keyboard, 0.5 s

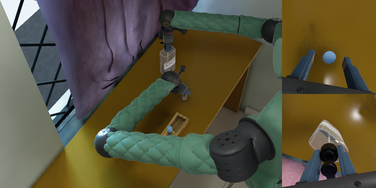R 55 1663 1455, 0 100 0, 2 0 -100, 31. L 134 1772 1255, 37 87 33, 67 0 -74, 55. Base. Camera 1860, -4 82 57, 100 5 0

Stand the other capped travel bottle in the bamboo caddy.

R> x10 L> d4 f11 w4
